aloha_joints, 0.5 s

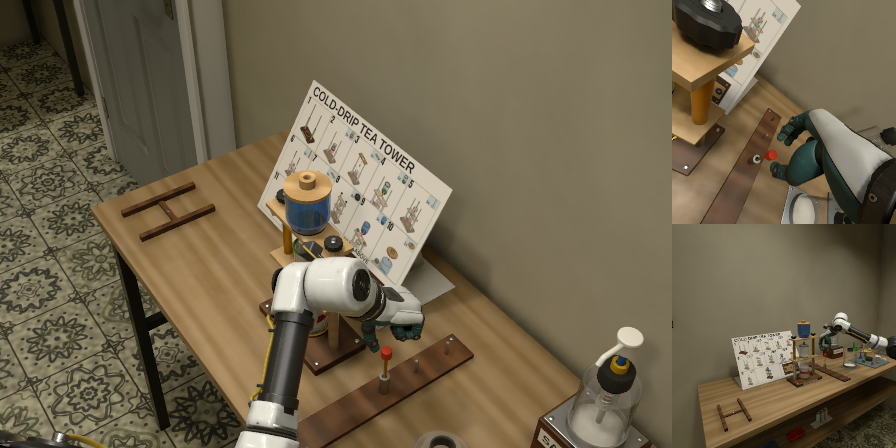R joints 28 21 91 -3 -90 38, 536 -430 152, -1 0 -100, 73 -69 -1, 34, tips 15 23 125, 24 71 126, 6 71 125, -10 40 66, -21 39 59. Torso joints 379. Base. Camera -295 -519 1148, 73 15 -67, 21 -98 0
[0.488, 0.373, 1.594, -0.055, -1.569, 0.656, 0.35, 0.015, 0.023, 0.125, 0.024, 0.071, 0.126, 0.006, 0.071, 0.125, -0.010, 0.040, 0.066, -0.021, 0.039, 0.059, 0.379, 0.000, 0.000, 0.000]

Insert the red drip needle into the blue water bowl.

[0.452, 0.357, 1.548, -0.073, -1.489, 0.675, 0.31, 0.015, 0.024, 0.125, 0.023, 0.069, 0.125, 0.006, 0.068, 0.125, -0.010, 0.040, 0.066, -0.020, 0.039, 0.059, 0.379, 0.000, 0.000, 0.000]
